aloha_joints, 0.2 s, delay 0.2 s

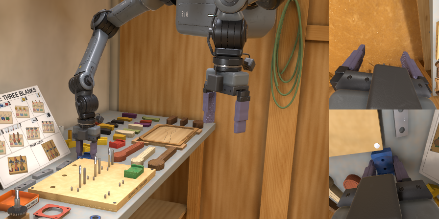R joints 28 65 -83 93 -38 -24 65, 272 -408 876, 1 0 -100, 62 -78 0, 46. L joints -35 111 16 133 -63 -1 142, 317 378 1194, 0 0 -100, 0 -100 0, 94. Torso joints 757. Base. Camera 1069 1159 1456, -58 -78 -22, -81 59 4
[-0.612, 1.937, 0.279, 2.318, -1.105, -0.017, 2.476, 1.00, 0.484, 1.142, -1.440, 1.622, -0.660, -0.418, 1.143, 0.49, 0.757, 0.000, 0.000, 0.000]

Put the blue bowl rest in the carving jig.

[-0.613, 1.938, 0.280, 2.318, -1.104, -0.017, 2.476, 1.00, 0.487, 1.153, -1.436, 1.640, -0.670, -0.421, 1.149, 0.35, 0.757, 0.000, 0.000, 0.000]
